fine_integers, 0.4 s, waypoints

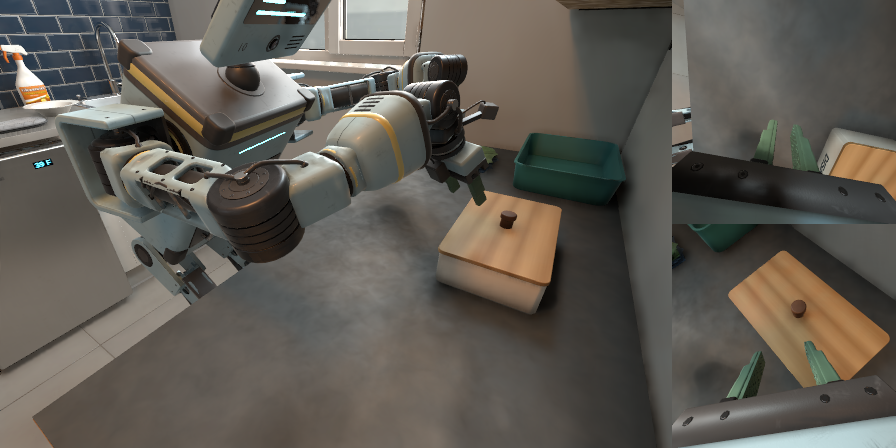R 623 40 160, 36 44 -82, 79 -61 2, 56. L 513 302 136, 0 0 -100, 99 -14 0, 20. Base. Camera 650 -590 436, -38 77 -51, 90 44 -1
62295,4032,16039,-24900,-12374,-7966,5601,51346,30239,13577,-23661,-20648,-91,2013,0,0,0

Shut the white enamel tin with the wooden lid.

55150,1954,17322,-24870,-12460,-7794,5601,51369,30228,13623,-23660,-20651,-105,2013,0,1,0
